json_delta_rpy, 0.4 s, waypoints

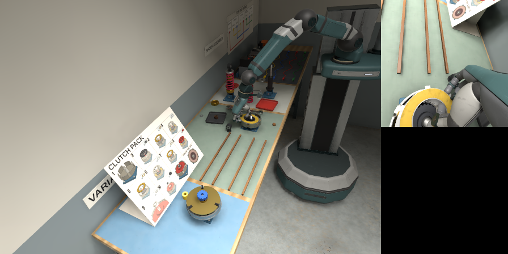R 466 -476 59, -22 28 -94, 58 -73 -35, 13, tips 17 27 106, 17 67 108, 7 44 74. Base. Camera 1515 -279 809, -72 -36 -59, -36 92 -13

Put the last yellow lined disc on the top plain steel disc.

{"arm": {"position": {"x": -11.1, "y": 2.1, "z": -0.7}, "rotation": {"roll": 0.0, "pitch": -0.1, "yaw": 0.1}, "thumb": {"thumb_x": -0.4, "thumb_y": 0.0, "thumb_z": -0.6}, "index": {"index_x": 0.0, "index_y": -1.1, "index_z": -0.5}, "middle": {"middle_x": 0.0, "middle_y": -0.1, "middle_z": -0.6}}}
